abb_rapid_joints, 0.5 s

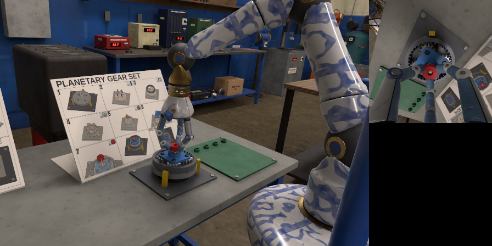R joints 5 29 49 106 -26 57 36, 427 236 97, 0 0 -100, 95 31 0, 26, tips 0 -21 146, 18 11 146, -19 10 146. Torso joints 505. Base. Camera -279 599 444, 83 -46 -33, -46 -89 7
MoveAbsJ [5.4,29.2,48.7,106.0,-25.8,56.6,36.1], vmax, fine, tool0;
g_MoveTo 25.9;
Set_thumb [0.0,-21.0,145.5];
Set_index [17.5,10.9,145.7];
Set_middle [-18.6,10.3,145.6];
Set_torso [505.3];
Set_base [0.0,0.0,0.0];

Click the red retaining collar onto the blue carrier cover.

MoveAbsJ [4.4,30.6,47.3,107.0,-27.2,54.4,37.1], vmax, fine, tool0;
g_MoveTo 11.3;
Set_thumb [0.0,7.4,128.6];
Set_index [-15.4,-9.3,119.8];
Set_middle [16.4,-7.7,119.6];
Set_base [0.0,0.1,0.0];
